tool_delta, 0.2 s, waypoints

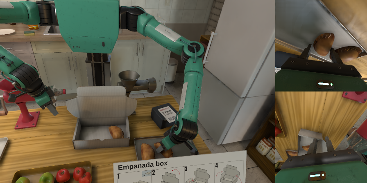R -346 553 611, 24 95 18, -59 0 81, 30. L 175 698 547, -24 92 30, -79 0 -62, 66. Base. Camera 717, 4 57 82, 100 -7 0

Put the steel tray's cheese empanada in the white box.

R500499500500500499500 L500500501501501499492 B500500500
